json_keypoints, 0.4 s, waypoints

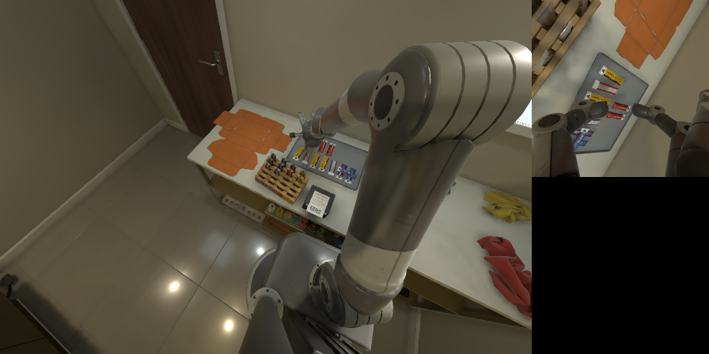R 606 243 1006, 44 20 -88, 78 39 48, 35, tips 0 -31 158, 30 125 157, 0 28 160, -30 124 157. Base. Camera 1 184 1659, 45 21 -87, 41 -91 0
{"arm": {"points": [553.0, 218.5, 1110.8, 583.8, 232.1, 992.3, 627.2, 253.7, 1019.0], "thumb": [0.0, -30.6, 158.0], "index": [30.3, 124.6, 157.0], "middle": [0.0, 28.1, 160.0], "ring": [-30.3, 124.2, 156.8]}, "base": [0.0, 0.0, 0.000]}

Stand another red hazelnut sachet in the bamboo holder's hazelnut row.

{"arm": {"points": [596.7, 213.0, 1081.7, 610.0, 205.5, 959.6, 635.8, 252.2, 971.8], "thumb": [0.0, -31.3, 158.1], "index": [30.3, 123.7, 157.5], "middle": [0.0, 27.2, 159.9], "ring": [-30.3, 123.8, 157.4]}, "base": [-0.1, 0.0, 0.000]}
